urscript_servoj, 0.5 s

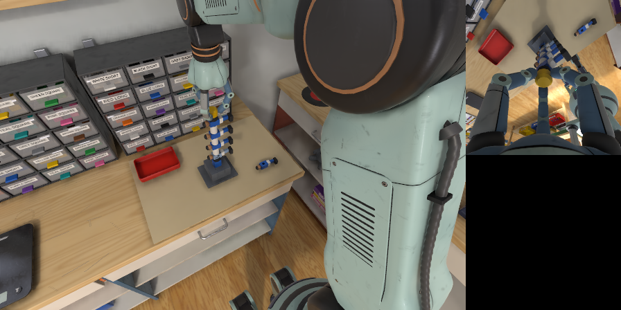R joints -1 11 88 0 71 161, 476 8 303, 1 0 -100, -94 -35 -1, 27, tips 0 -21 147, 19 11 147, -20 11 147. Torso joints 232. Base. Head -28 52. Camera 42 175 693, 55 -29 -78, -47 -88 0
servoj([-0.0200, 0.1973, 1.5348, -0.0065, 1.2337, 2.8081])
rq_move(206)
set_thumb([0.000, -0.021, 0.147])
set_index([0.019, 0.011, 0.147])
set_middle([-0.020, 0.011, 0.147])
set_torso([0.232])
set_base([0.000, 0.000, 0.0000])
set_head([-0.4861, 0.9012])

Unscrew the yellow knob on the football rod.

servoj([-0.0169, 0.1973, 1.5343, 0.0005, 1.2346, 1.8401])
rq_move(237)
set_thumb([0.000, -0.008, 0.140])
set_index([0.003, 0.002, 0.138])
set_middle([-0.002, 0.002, 0.138])
